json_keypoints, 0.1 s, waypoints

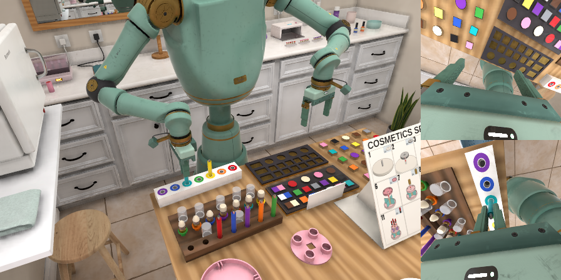R 262 -330 94, 0 0 -100, -99 17 0, 12. L 377 162 171, -1 0 -100, 0 -100 0, 110. Base. Camera 951 -650 713, -71 44 -55, 56 83 -6
{"right": {"points": [261.8, -330.1, 214.4, 277.7, -332.9, 94.4, 245.7, -327.5, 94.5]}, "left": {"points": [377.7, 162.7, 290.7, 376.8, 97.2, 171.0, 376.8, 227.2, 170.5]}, "base": [0.0, 0.0, 0.000]}

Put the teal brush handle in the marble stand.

{"right": {"points": [261.5, -330.1, 211.7, 284.5, -334.1, 91.7, 238.7, -326.2, 91.7]}, "left": {"points": [377.3, 161.9, 290.9, 377.3, 96.9, 170.9, 377.3, 226.9, 170.9]}, "base": [-0.3, 0.0, 0.001]}
